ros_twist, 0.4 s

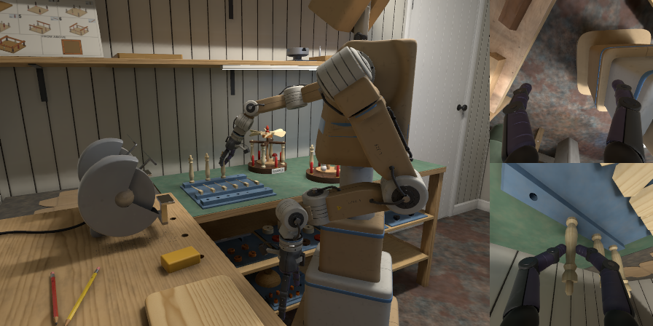R 637 -345 880, 50 -4 -87, 8 100 0, 12, tips 0 -15 146, 0 13 146. L 130 290 705, 0 0 -100, 0 -100 0, 126, tips 0 75 146, 0 -74 147. Base. Camera -61 1033 1263, 38 -89 -24, -92 -39 -1

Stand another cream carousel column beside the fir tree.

right_twist: {linear: {x: 0.000, y: -0.001, z: 0.033}, angular: {x: 0.00, y: 0.00, z: 0.00}}
right_gripper: {position: 0.000}
right_thumb: {thumb_x: 0.000, thumb_y: 0.004, thumb_z: -0.001}
right_index: {index_x: 0.000, index_y: 0.000, index_z: 0.000}
left_twist: {linear: {x: 0.000, y: 0.000, z: 0.000}, angular: {x: 0.00, y: 0.00, z: 0.00}}
left_gripper: {position: 0.126}
left_thumb: {thumb_x: 0.000, thumb_y: 0.000, thumb_z: 0.000}
left_index: {index_x: 0.000, index_y: 0.000, index_z: 0.000}
cmd_vel: {linear: {x: 0.000, y: 0.000}, angular: {z: 0.000}}
